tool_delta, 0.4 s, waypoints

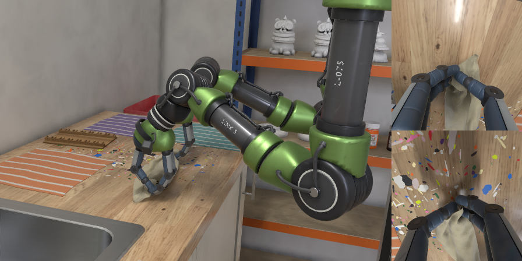R -36 390 1165, 0 100 -1, 95 0 -31, 0, tips 0 -7 143, 12 7 145, -12 8 145. L -76 390 928, -1 100 1, -98 -1 20, 0, tips 0 5 143, 12 -4 144, -12 -8 146. Base. Camera 1330, 1 27 96, 100 -5 0

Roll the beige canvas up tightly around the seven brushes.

R498501488499501500501t500508496i500495497m500494497 L498501490500500500501t500494497i500504498m500508497 B500500500
